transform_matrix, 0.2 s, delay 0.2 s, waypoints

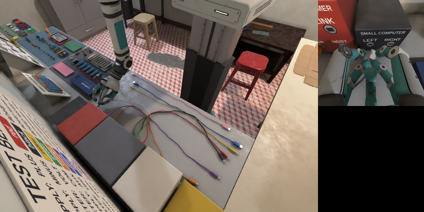R 606 -197 46, 82 7 -57, -41 -63 -66, 23, tips 0 -29 146, 28 -9 147, 5 6 146, 12 -17 93, -8 -3 147. Base. Camera 717 393 669, -40 -44 -80, -72 70 -3
matrix: 0.404 -0.409 0.818 0.606 -0.777 -0.625 0.071 -0.197 0.482 -0.665 -0.570 0.046; gripper: 0.023; thumb: 0.000 -0.029 0.146; index: 0.028 -0.009 0.147; middle: 0.005 0.006 0.146; ring: 0.012 -0.017 0.093; little: -0.008 -0.003 0.147
base: 0.000 0.000 0.000

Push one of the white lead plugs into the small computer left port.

matrix: 0.493 -0.251 0.833 0.607 -0.649 -0.744 0.159 -0.195 0.580 -0.619 -0.530 0.048; gripper: 0.021; middle: 0.002 0.003 0.144; little: -0.005 -0.002 0.145
base: 0.000 -0.001 0.000
